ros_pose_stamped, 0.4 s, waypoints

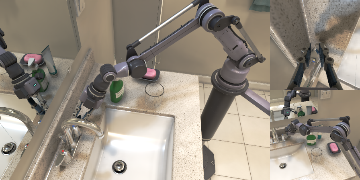R 680 -196 54, 54 -14 -83, -54 71 -46, 20. Camera 799 312 751, -41 -54 -74, -81 59 2
pose: {position: {x: 0.6796, y: -0.1957, z: 0.0541}, orientation: {x: -0.344, y: 0.893, z: -0.168, w: 0.236}}
gripper: {position: 0.0200}

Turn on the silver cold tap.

pose: {position: {x: 0.6728, y: -0.1829, z: 0.0521}, orientation: {x: -0.213, y: 0.935, z: -0.197, w: 0.207}}
gripper: {position: 0.0086}
